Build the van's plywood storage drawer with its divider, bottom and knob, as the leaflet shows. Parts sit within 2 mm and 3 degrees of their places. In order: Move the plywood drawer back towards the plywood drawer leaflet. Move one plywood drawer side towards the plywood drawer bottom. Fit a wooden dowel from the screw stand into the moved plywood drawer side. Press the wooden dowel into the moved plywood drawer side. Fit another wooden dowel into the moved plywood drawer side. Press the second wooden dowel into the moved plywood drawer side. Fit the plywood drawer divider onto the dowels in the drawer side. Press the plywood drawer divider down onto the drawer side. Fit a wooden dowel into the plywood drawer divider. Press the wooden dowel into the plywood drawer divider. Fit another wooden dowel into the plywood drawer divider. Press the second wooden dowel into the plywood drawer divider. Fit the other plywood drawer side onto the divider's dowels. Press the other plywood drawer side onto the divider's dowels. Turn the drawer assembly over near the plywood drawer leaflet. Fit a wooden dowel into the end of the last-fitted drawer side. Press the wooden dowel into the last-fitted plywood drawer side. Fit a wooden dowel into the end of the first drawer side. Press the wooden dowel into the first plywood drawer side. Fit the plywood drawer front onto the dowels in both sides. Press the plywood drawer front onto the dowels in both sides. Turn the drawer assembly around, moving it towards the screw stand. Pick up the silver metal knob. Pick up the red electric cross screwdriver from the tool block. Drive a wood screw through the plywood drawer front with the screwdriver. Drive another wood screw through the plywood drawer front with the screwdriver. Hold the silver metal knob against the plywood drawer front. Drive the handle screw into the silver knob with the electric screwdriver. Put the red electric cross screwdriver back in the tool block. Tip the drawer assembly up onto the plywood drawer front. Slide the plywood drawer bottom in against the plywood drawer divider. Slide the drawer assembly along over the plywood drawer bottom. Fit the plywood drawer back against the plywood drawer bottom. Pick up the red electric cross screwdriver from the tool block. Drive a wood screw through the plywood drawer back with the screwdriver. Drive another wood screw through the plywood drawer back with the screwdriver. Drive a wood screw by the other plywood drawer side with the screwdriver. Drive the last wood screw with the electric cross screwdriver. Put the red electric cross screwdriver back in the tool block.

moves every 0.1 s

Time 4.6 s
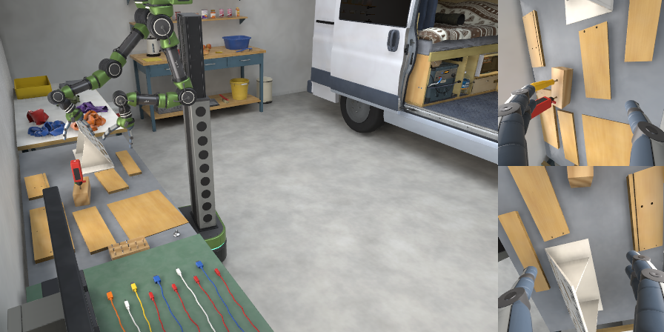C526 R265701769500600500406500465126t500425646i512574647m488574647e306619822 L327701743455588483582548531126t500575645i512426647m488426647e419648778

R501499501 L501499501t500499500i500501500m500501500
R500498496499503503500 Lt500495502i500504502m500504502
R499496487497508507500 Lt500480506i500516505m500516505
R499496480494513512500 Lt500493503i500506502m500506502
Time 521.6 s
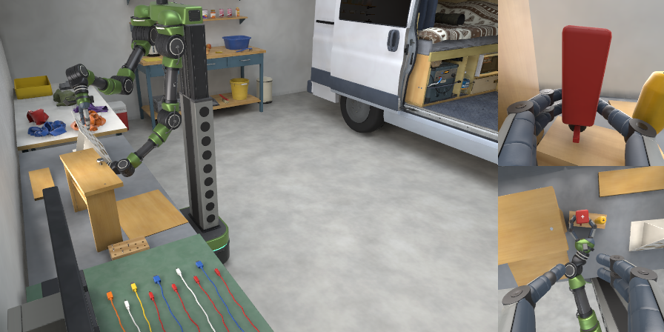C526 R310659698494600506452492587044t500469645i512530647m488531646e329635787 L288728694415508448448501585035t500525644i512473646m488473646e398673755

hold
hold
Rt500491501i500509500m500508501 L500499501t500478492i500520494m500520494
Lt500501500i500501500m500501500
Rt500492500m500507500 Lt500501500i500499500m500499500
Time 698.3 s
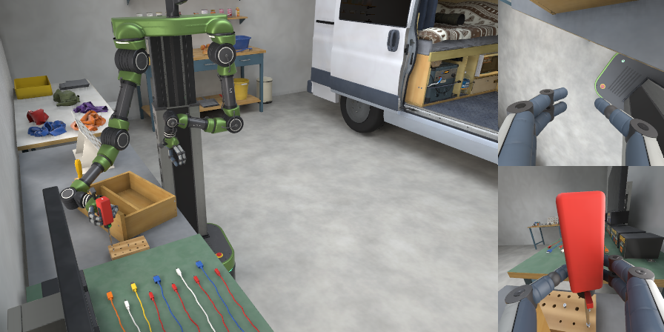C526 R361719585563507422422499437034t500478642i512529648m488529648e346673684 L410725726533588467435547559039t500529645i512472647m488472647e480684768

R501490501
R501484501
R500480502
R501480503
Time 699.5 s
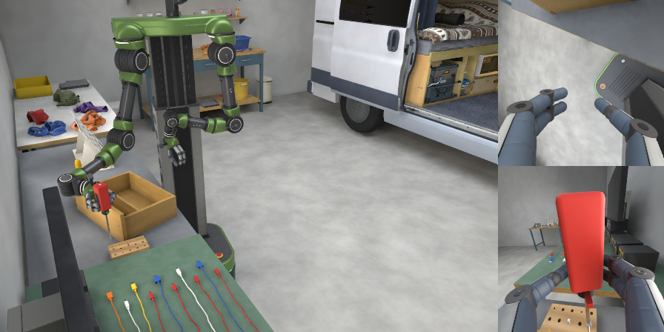C526 R361703585563507422422499437034t500478642i512529648m488529648e350677692 L410725726533588467435547559039t500529645i512472647m488472647e480684768

hold
hold
R509491499503499501500
R518483498507497502500
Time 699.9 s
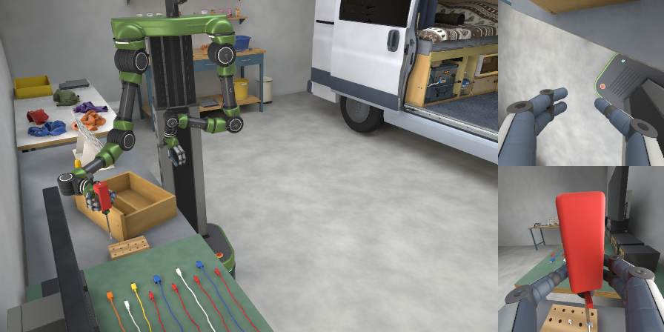C526 R362702584563509423423500437034t500478642i512529648m488529648e350677692 L410725726533588467435547560039t500529645i512472647m488472647e480684768

R532476496513495504500
R543475496517493506500
R551480497521492508500
R555487499522492510500
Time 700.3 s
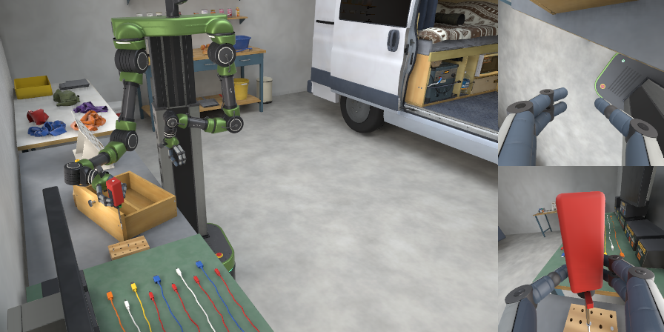C526 R378695583567530433428509431034t500478642i512529648m488529648e354677691 L410725726533588467435547559039t500529645i512472647m488472647e480684769

R555496503522492511500
R555501506522492512500
R554507510522492514500
R554510513521493515500
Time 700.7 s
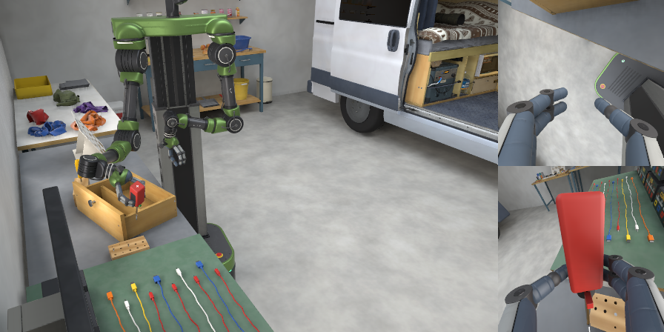C526 R397697585566557451432517428034t500478642i512529648m488529648e360676686 L410725726533588467435547560039t500529645i512472647m488472647e480684768

R552514516520494516500
R551517519519494517500
R550521522518495519500
R549523524517495520500
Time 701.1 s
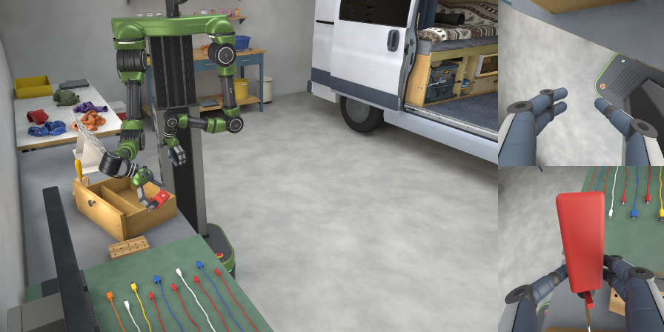C526 R415705592554579472433519428034t500478642i512529648m488529648e367674681 L410725726533588467435547559039t500529645i512472647m488472647e480684768

R548527527516496521500
R546529529515496522500t500540474i500462485m500462484 L498499501
R545534532513497523500 L489498499
R544538534511497524500 L478497497
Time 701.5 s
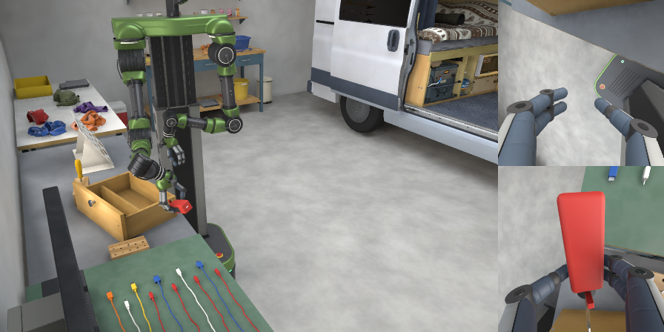C526 R431717602530595490432514428034t500478642i512530648m488530648e377672679 L408724725533588467435547559039t500529645i512472647m488472647e479684768

R542543535508498524500 L462497494
R540548535506498524500 L449496492
R536554534504499523500 L438497491
R532557532502500521500 L432498491
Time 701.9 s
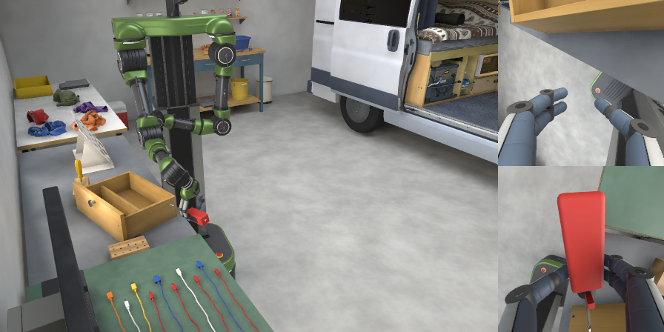C526 R444736614501600498431499427034t500478642i512530648m488530648e389669679 L390723722533588467435547559039t500529645i512472647m488472647e464684762

R526556527500500517500 L429499493
R519551523499500513500 L429498496
R508535519 L429498499
R498519517499500504500 L430497501
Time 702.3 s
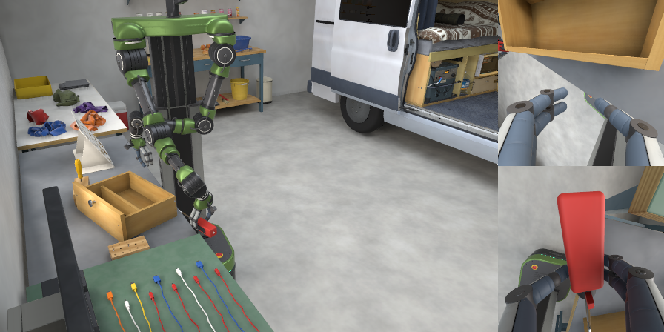C526 R449752622486599498432488428034t500478642i512530648m488530648e399665677 L365723720534588467435547559039t500529645i512472647m488472647e441680755

R495506511499500501500 L436498503500501500500
R496501506 L445500505
L459501505
L472502504
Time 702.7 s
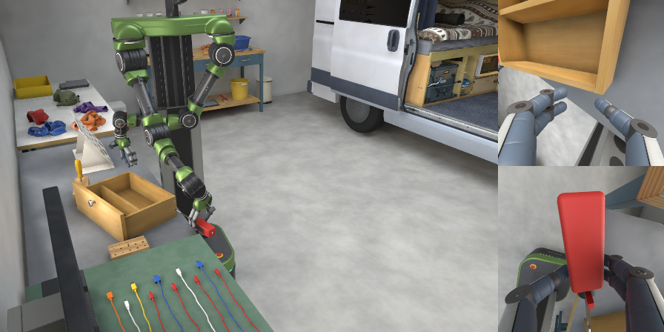C526 R447754624485599497432488428034t500478642i512530648m488530648e398667680 L346723721534588466436548560039t500529645i512472647m488472647e423671752

L485501503
hold
L498500502
hold
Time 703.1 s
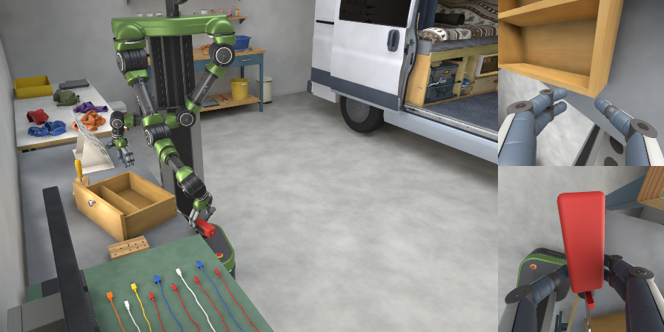C526 R448754624485599497432488428034t500478642i512530648m488530648e398667680 L343724722534588467435547560039t500529645i512472647m488472647e419669751

hold
hold
R500498502498499499500 L501509501500500501500
R499498504498499498500 L502518500
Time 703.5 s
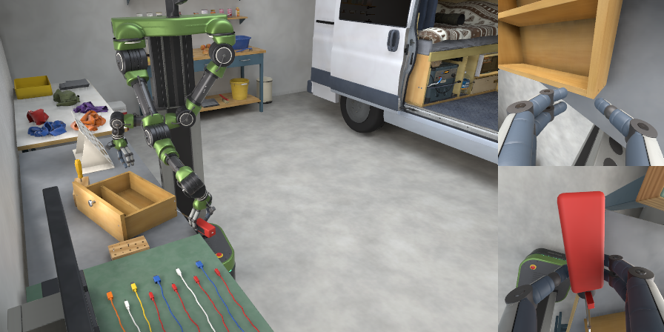C526 R448754624486599496432488427034t500478642i512530648m488530648e397667680 L343725721533588467435547560039t500529645i512472647m488472647e420669751

L503522500
R499498503499500499500 L503521500
L502517500499500501500
L502514500
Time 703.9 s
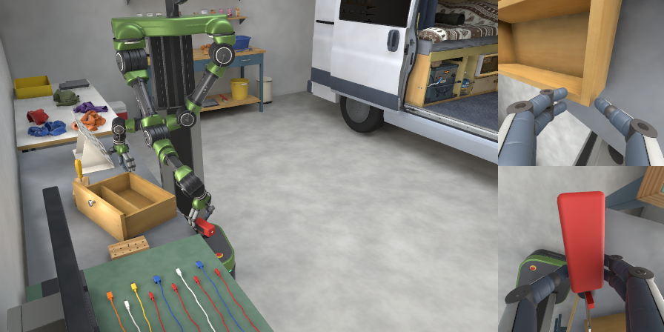C526 R447753625487599495432488427034t500478642i512530648m488530648e396669682 L344732721533588466435547560039t500529645i512472647m488472647e420670751

L502511500
L502510500
L501507500
hold
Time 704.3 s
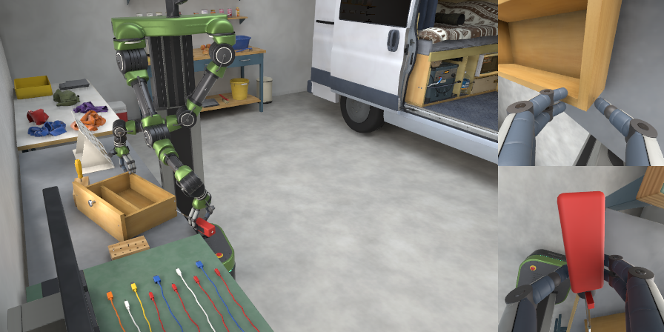C526 R447753625487599495432488427034t500478642i512530648m488530648e396669682 L344735721533588466435547559040t500529645i512472647m488471646e420670751

Lm500501500
Lm500502500
hold
L502503500m500503501
hold
Lm500503501
Lm500504501
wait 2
R500499501
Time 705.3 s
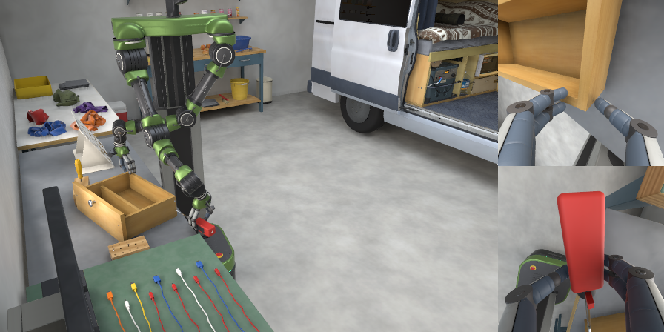C526 R447754625487599495432488427034t500478642i512530648m488530648e396669682 L344735721533588466435547559040t500529645i512472647m488471647e420669751

Lm500505500
R500499500
R500499500
hold
Lm500505500
Lm500506500
R499498502 L502505500
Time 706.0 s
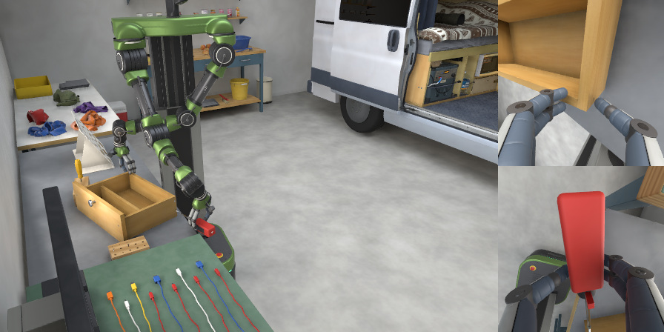C526 R447754624487599495432488427034t500478642i512530648m488530648e396669682 L344735721533588466435547559040t500529645i512472647m488471646e420669751

R497498504 L502506500
R496499506 L502508500
R495499506 L503509500
R495499506 L503511499m500507501
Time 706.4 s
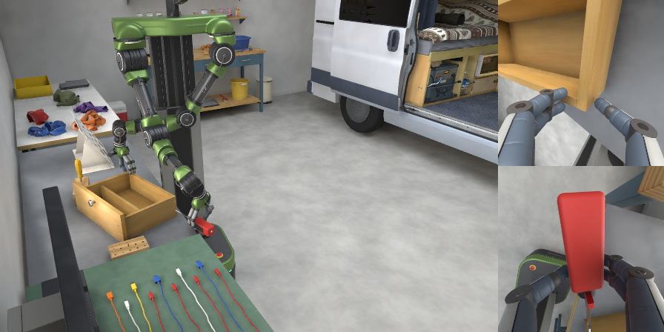C526 R446754626487599495432488427034t500478642i512530648m488530648e395670684 L344735721533588465435548559041t500529645i512472647m488470646e420669751

R495498505 L504512499m500508501
R496499504 L504512498m500509501
Lm500510501
Lm500511501
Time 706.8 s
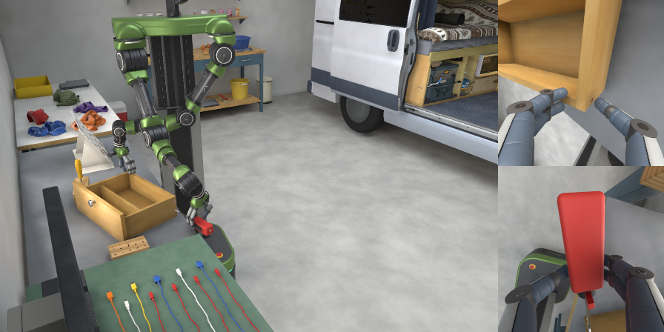C526 R445754627487599495432488427034t500478642i512530648m488530648e393672685 L344735721534587465435549558041t500529645i512472647m488469646e419669751

hold
Lm500512501
Lm500513501
hold
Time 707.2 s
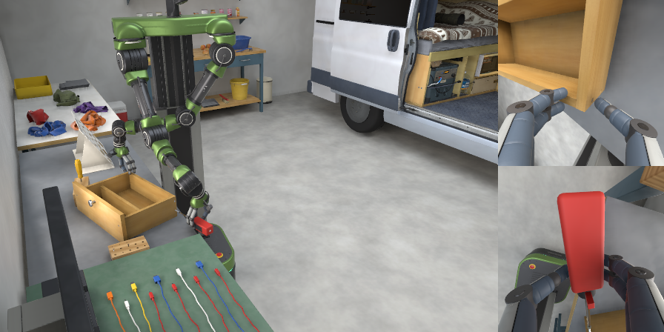C526 R445754627487599495432488427034t500478642i512530648m488530648e393672685 L344735721534587465435549558041t500529645i512472647m488469646e419669751

Lm500514501
hold
Lm500515500
hold
Lm500515500
R499498500 Lm500516500
hold
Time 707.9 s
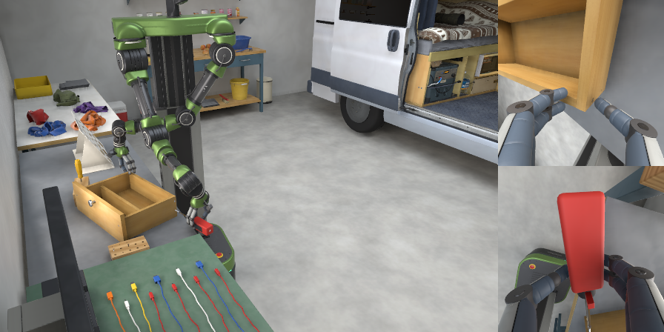C526 R445754627487599495433487427034t500478642i512530648m488530648e393672685 L344735721534587465435549558041t500529645i512472647m488470647e419669751

Lm500516499
Lm500517499
hold
Lm500517499
hold
R498499501 Lm500518498
R496499503
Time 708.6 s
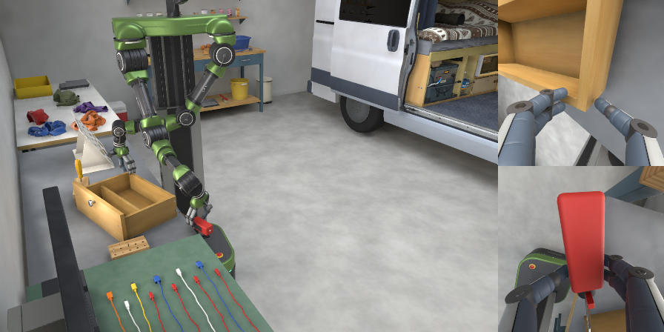C526 R444754627487599495432488427034t500478642i512530648m488530648e393672685 L344735721534587465435549558040t500529645i512472647m488470647e419669751

R495499504
R495498504 Lm500518498
R496498504 L505513498m500519498
R496499504 L506513497
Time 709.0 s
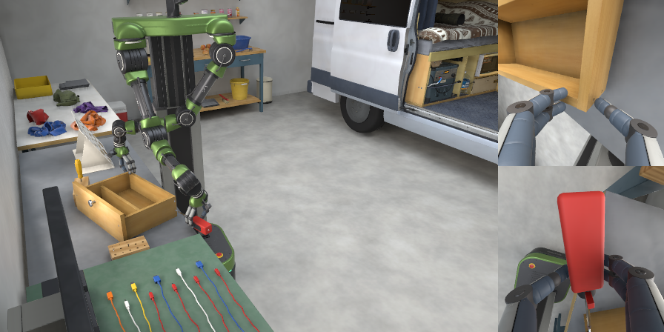C526 R443753628487599495433487427034t500478642i512530648m488530648e392673687 L344735721534587465435549558040t500529645i512472647m488471646e419669751

R496499504 L506513497
R495500504 L507513496m500518499
R494500505 L507513496
R494500506 L507514496
